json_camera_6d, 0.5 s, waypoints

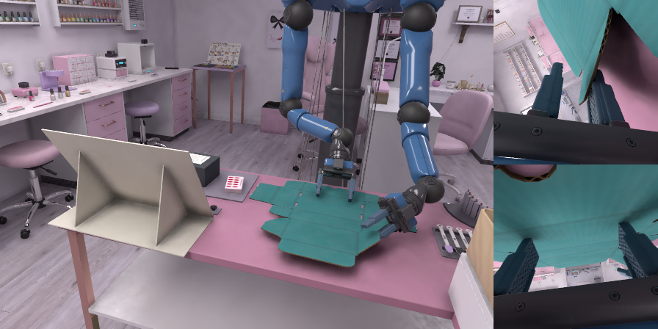R 291 101 1144, -24 88 -41, 96 14 -25, 93. L 322 173 890, -84 46 -30, 48 88 1, 31. Base. Camera 546, 4 -92 -39
{"right": {"position": [0.291, 0.101, 1.144], "rotation": [0.161, 0.455, 0.876, 0.957, 0.144, -0.251], "gripper": 0.093}, "left": {"position": [0.322, 0.173, 0.890], "rotation": [-0.269, 0.138, 0.953, 0.479, 0.878, 0.008], "gripper": 0.031}, "base": [0.000, 0.000, 0.000]}

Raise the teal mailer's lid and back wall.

{"right": {"position": [0.287, 0.113, 1.151], "rotation": [0.172, 0.428, 0.887, 0.956, 0.144, -0.255], "gripper": 0.093}, "left": {"position": [0.316, 0.156, 0.894], "rotation": [-0.230, 0.210, 0.950, 0.396, 0.912, -0.106], "gripper": 0.030}, "base": [0.000, 0.000, 0.000]}
